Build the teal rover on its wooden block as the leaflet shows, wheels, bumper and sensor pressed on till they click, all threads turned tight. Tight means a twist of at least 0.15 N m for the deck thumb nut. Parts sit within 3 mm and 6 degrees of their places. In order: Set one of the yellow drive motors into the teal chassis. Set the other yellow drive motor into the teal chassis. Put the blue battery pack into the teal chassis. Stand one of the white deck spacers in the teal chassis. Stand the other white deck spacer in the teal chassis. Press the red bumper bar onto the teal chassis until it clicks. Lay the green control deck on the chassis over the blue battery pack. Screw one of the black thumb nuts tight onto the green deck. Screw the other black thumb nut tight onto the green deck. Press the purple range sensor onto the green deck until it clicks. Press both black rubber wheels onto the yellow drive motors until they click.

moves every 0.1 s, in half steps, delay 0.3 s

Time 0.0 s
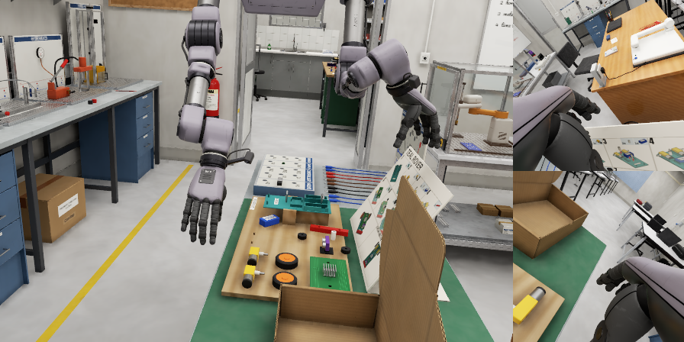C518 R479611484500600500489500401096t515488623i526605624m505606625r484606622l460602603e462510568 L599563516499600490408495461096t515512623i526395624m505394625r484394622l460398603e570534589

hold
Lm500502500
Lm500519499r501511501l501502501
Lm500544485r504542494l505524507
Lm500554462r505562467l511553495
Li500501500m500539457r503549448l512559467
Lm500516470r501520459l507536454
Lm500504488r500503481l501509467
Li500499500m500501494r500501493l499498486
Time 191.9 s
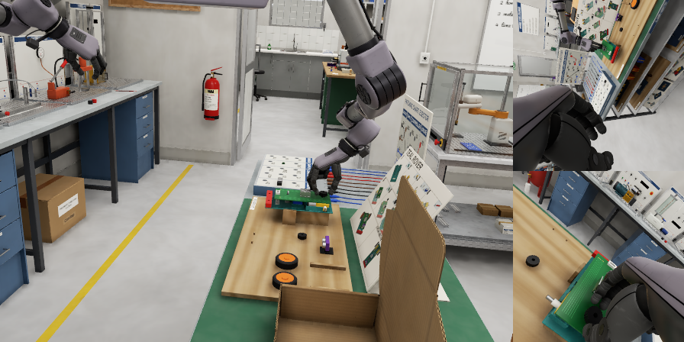C518 R556618574500600502401501484028t515526625i522568625m505569626r489540566l473537559e566530514 L378539577490576564401489498024t515473624i522434625m505433625r489460566l473462559e334485475

Rm500501500
R499502498
Rt500503500i500498500m500499500
R498502501t500506500i500495500m500496501
hold
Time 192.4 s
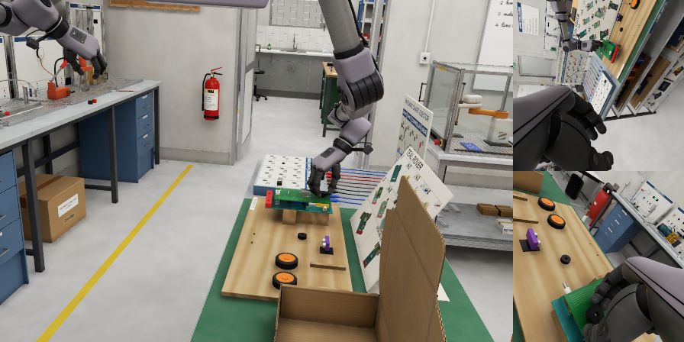C518 R556619573500600500410500457027t515526625i522568625m505567625r489540566l473537559e561531520 L378539577490576564401489499024t515473624i522434625m505433625r489460566l473462559e334485475

Rt500501500i500495500m500495500
Rt500503499i500499500m500498499
Rt500510497i500496499m500496498r500501499l500500499
Rt501517495i500494498m500494497r500500497l500500498
Rt501520494i499492497m500492497r500500497l500500497
Rr500500497
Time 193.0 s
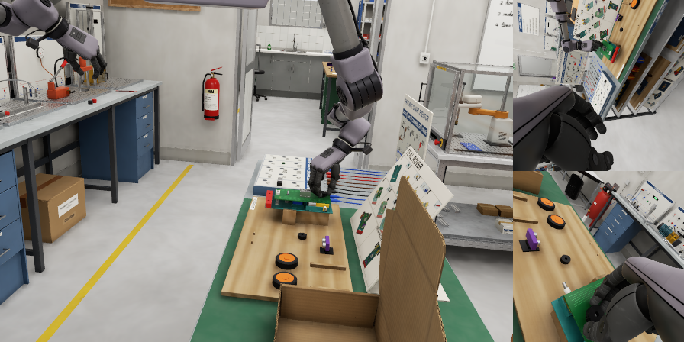C518 R556619574500600500410500457020t515529625i522564626m505563626r489540565l473537559e561532520 L378539577490577564401489499024t515473624i522434625m505433625r489460566l473462559e334485475

Rr500500497l500500498
Ri499492498r500500497l500500498
Rr500500497l500500498
hold
R499500498500508500500t502518494m500491496r500501498l500501498
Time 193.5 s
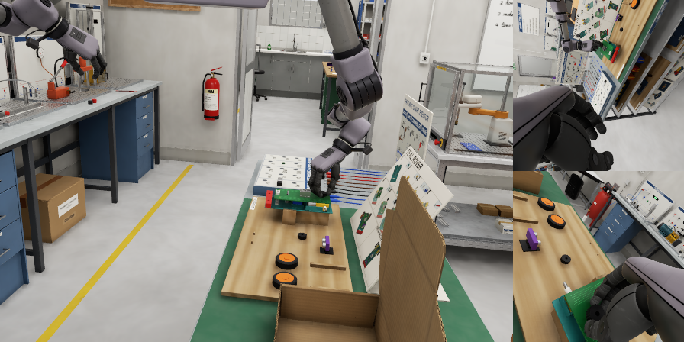C518 R556619574500600500410500457018t515530624i522563625m505563625r489540560l473537555e561532520 L378539577490577564401489499024t515473624i522434625m505433625r489460566l473462559e334485475

R497500500500538500500
R499500498500570500500
R500500500500586500500r500501499l500501499
R500500500500590500500
R500500500500592500500
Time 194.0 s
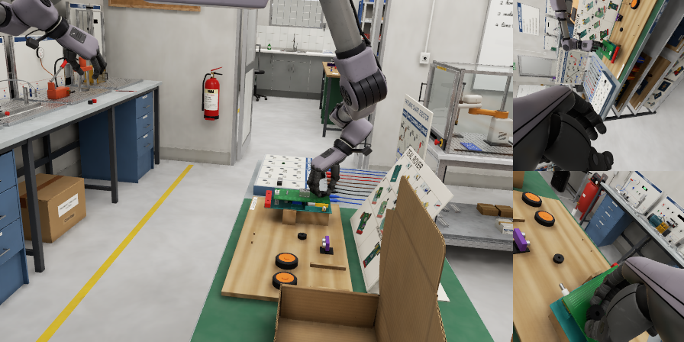C518 R556620573500600500402500481018t515530624i522563625m505563625r488541557l473538553e565530515 L378539577491577564401489499024t515473624i522434625m505433625r489460566l473462559e334485475

R500500500502592499500t502517495i499491497r500501499l500501499
R498500501503590500500
R497502500503592500500
R500502500502590499500
R500502500502588499500
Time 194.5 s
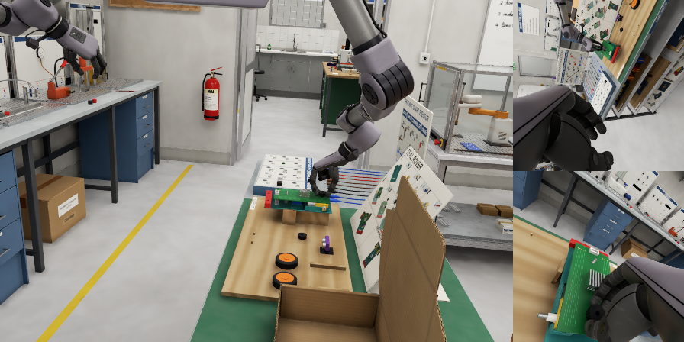C518 R556620573500600499414501551018t515530624i522563625m505563625r488542556l472540551e571526500 L378539577491577564401489499024t515473624i522434625m505433625r489460566l473462559e334485475

R500502500502584499500
R498500501502582499500
R498500501502580499500
R498500501500578497500
R497502502500580497500
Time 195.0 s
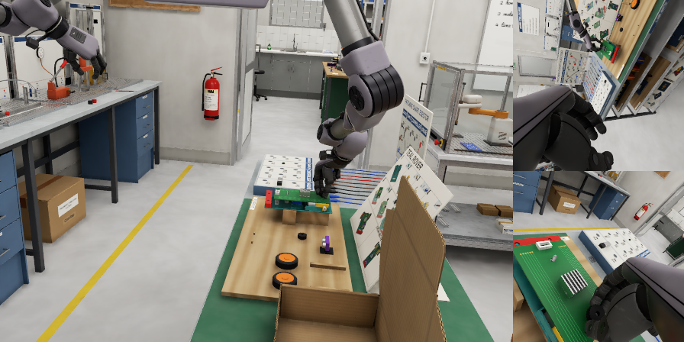C518 R556620574499600499475501597018t515530624i522563625m505563625r488543556l472540551e561528483 L378539577490577564401489499024t515473624i522434625m505433625r489460566l473462559e334485475

R498502504502584496500
R498500504503588498500
R501500504502590499500
R501500504499592498500
R501500504499588498500
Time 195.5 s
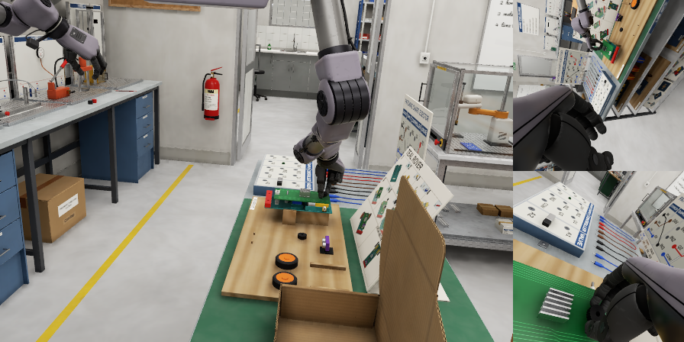C518 R555620574499600500552501585018t515530624i522563625m505563625r488543556l472540551e541534481 L378539577490576564401489499024t515473624i522434625m505433625r489460566l473462559e334485475

R501500504500590497500t504518494m500492497
R501500504500592497500
R502500503499590498500
R502500503499590498500
R502500503499590498500
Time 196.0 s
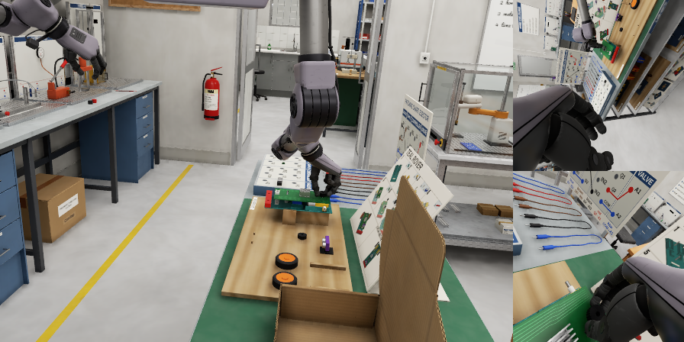C518 R556620574499600501598500520018t515530624i522563625m505563625r488543556l472540551e529539494 L378539577490576564401489498024t515473624i522434625m505433625r489460566l473462559e334485475

R501500502497590500500
R501500502498592501500
R501500502498588501500
R503500500497588500500
R503500500497590500500
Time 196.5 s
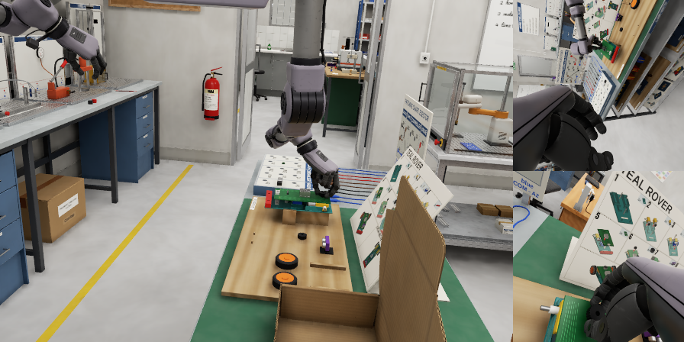C518 R556620574500600501582501443018t516530624i522563625m505563625r488543556l472540551e528541513 L378539577490576564401489498024t515473624i522434625m505433625r489460566l473462559e334485475

R501500502497570500500t501509498i500496499m500496499
R500498500498536501500t500499500i500499500m500499500
R500494500500500500500i500501500m500501500
R499490498500476500500
R498490501500450500500t500500499i500501500m500501500
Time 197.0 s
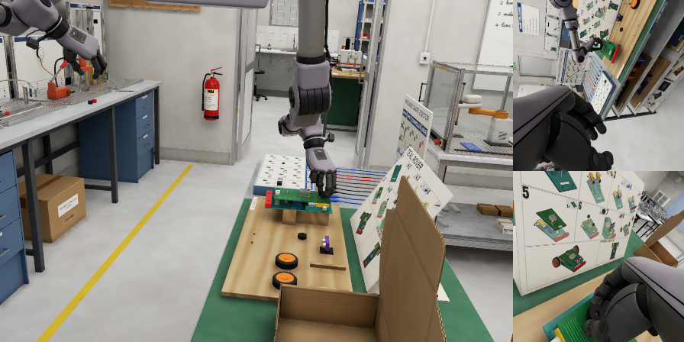C518 R556620574500600500533500406019t516530624i522564625m505564626r488543556l472540551e533539526 L378539577490576564401489499024t515473624i522434625m505433625r489460566l473462559e334485475

R498494501500422500500t500499500i500501500m500501500
R499498498500404500500t500497500i500503500m500503499
R499498498500396500500m500503499
R500498500502392499500
R497500500502394499500r500498505l500499504
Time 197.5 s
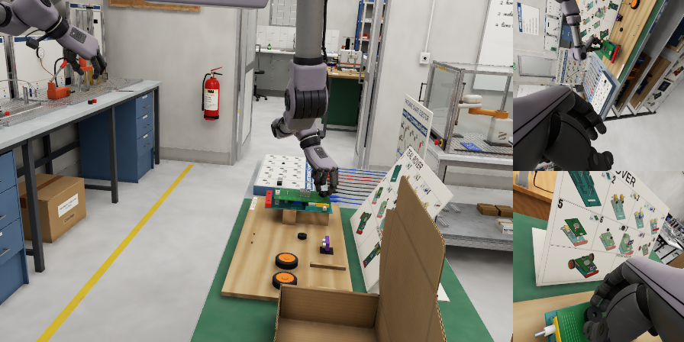C518 R556618574499600500575501434024t516527624i522566625m505566625r488543556l472540551e529541516 L378539577490577564401489499024t515473624i522434625m505433625r489460566l473462559e334485475

R499500498502394499500t499500500r500499505l501498505
R499500498502392499500r500499505l501498506
R502500499503394500500r500499505l500499504
R500500500503396500500r500499505l500500503
R500500497501396502500
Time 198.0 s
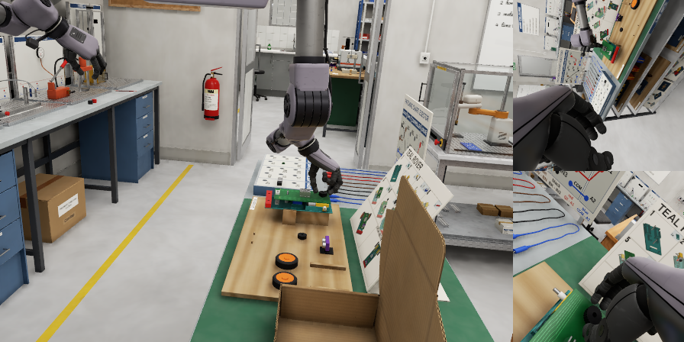C518 R556618574500600499597500526028t515525624i522568625m505568625r488541561l473538556e530539492 L378539577491577564401489499024t515473624i522434625m505433625r489460566l473462559e334485475

R499500498501392502500
R502498499501396502500
R503498500502408503500
R503498500502416503500
R502500499501418502500
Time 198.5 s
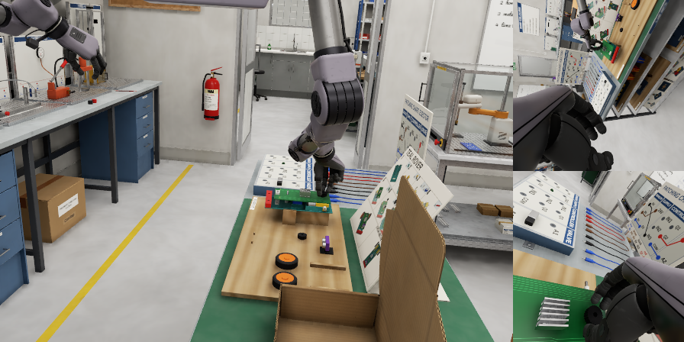C518 R555618574501600499536501593028t515525624i522568625m505568625r489540566l473538559e545533479 L378539577491577564401489499024t515473624i522434625m505433625r489460566l473462559e334485475

R502500499500420500500
R501500502500416503500
R501498502500412503500
R500496503500408503500
R498496501500400503500
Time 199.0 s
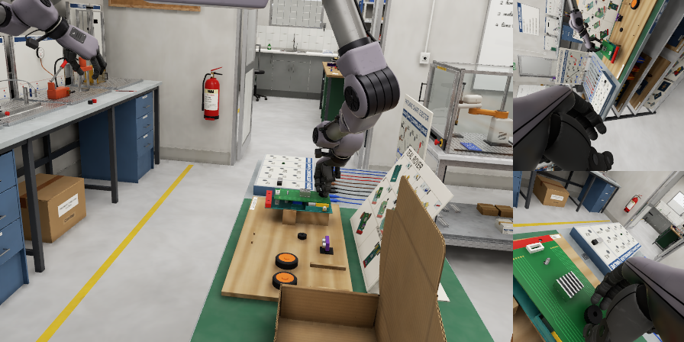C518 R556618573501600500464501593028t515525624i522568625m505568625r489540566l473538559e562527483 L378539577491577564401489499024t515473624i522434625m505433625r489460566l473462559e334485475

R500498503498396504500
R501498502497394502500
R501498502497394502500
R500500500498394501500
R500502503498398501500
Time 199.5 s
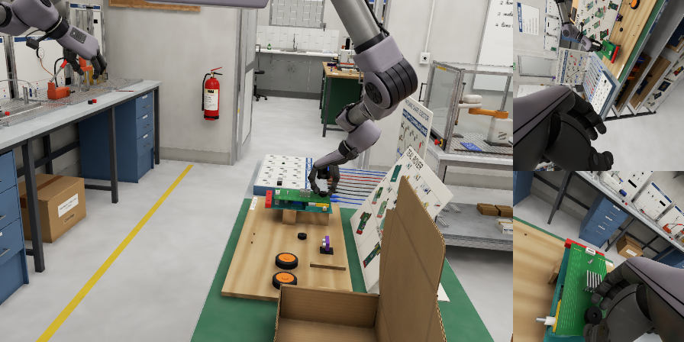C518 R556618574501600501405501530028t515525624i522568625m505568625r489540566l473538559e572526502 L378539577490576564401489498024t515473624i522434625m505433625r489460566l473462559e334485475

R498506501496424501500
R498508501496452501500
R502508499497478500500m500501501
R499504498
hold
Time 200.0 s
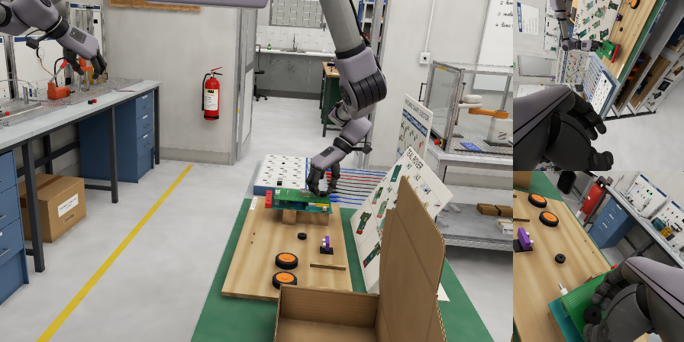C518 R556619574500600501410500456027t515525624i522568625m505567624r489540566l473538559e561531520 L378539577490576564401489498024t515473624i522434625m505433625r489460566l473462559e334485475

Rt500501500i500498500m500500501
R500502500t500505500i500495500m500496501
Ri500495500m500496500
Rt500504500i499495500m500494500
Rt500502499i500498499m500498499
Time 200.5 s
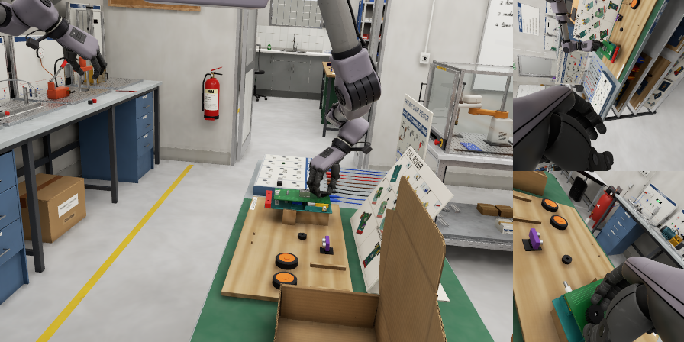C518 R556619574500600500411500454024t515527624i522566625m505565626r489540566l473538559e560532521 L378539577490577564401489499024t515473624i522434625m505433625r489460566l473462559e334485475

Rt501509498i500495499m500496498r500500499l500500499
Rt501516495i499493497m500493496r500500497l500500497
Rt502517495i499491498m500492497
R500500500t502517495i499491497m500491497r500500497l500500498
Rr500500497l500500498
Rl500500498
Rr500500497l500500498
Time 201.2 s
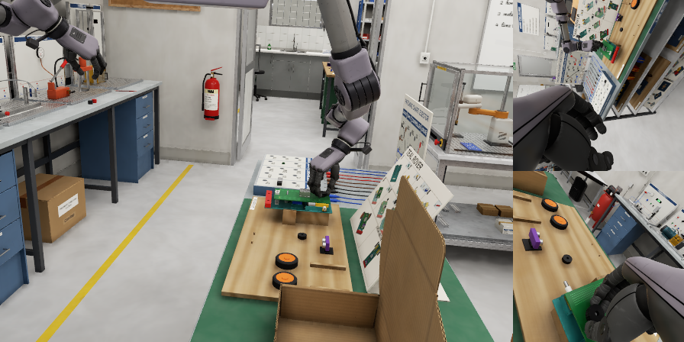C518 R556620574500600500411500454018t515530624i522563625m505563625r489540563l473538556e560532521 L378539577490577564401489499024t515473624i522434625m505433625r489460566l473462559e334485475

hold
Rr500501497l500501498
hold
hold
R502500499r500501499l500501499
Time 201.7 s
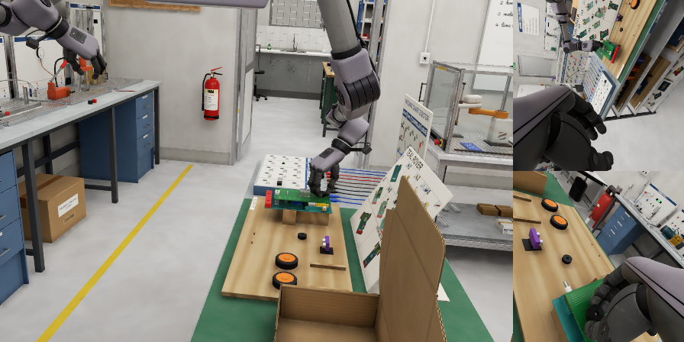C518 R556620574500600500411500454018t515530624i522563625m505562625r489540559l473538554e560532521 L378539577490577564401489499024t515473624i522434625m505433625r489460566l473462559e334485475

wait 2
R500500500500534500500
R500500500500570500500
R500500497500588500500
R499500498500590500500
R499500498500592500500
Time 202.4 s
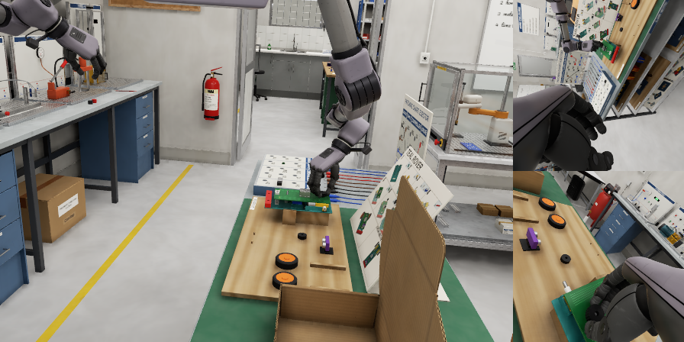C518 R556620574500600500405500469018t515530624i522563625m505562625r488542556l472540552e564530516 L378539577490577564401489499024t515473624i522434625m505433625r489460566l473462559e334485475

R499500498501592502500
R499500498503592500500
R498500501503590500500
R497502500502590499500
R498502501502590499500
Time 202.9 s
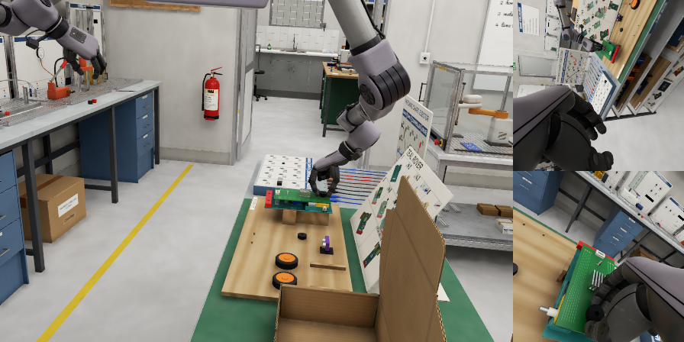C518 R556620574500600499412501547018t515530624i522563625m505562625r488542556l472540552e571526497 L378539577491577564401489499024t515473624i522434625m505433625r489460566l473462559e334485475

R497502500502586499500
R497500500502582499500
R497500500502580499500
R497502502502578499500
R497502502502580499500
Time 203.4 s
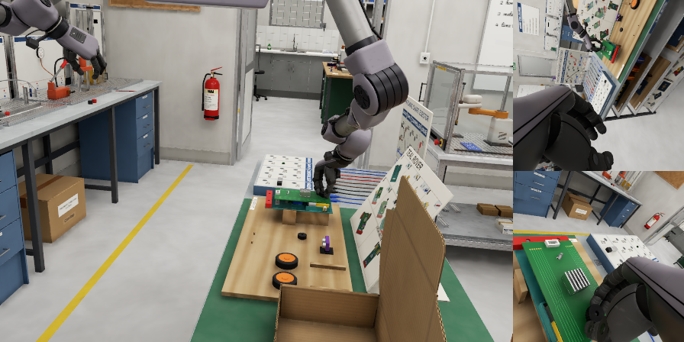C518 R556620574500600499464501593018t515529624i522563625m505562625r488542556l472540552e562528484 L378539577490577564401489499024t515473624i522434625m505433625r489460566l473462559e334485475

R497500502502586499500
R497500502502590499500
R497502502500592497500
R498502504500590497500
R500500503500590497500
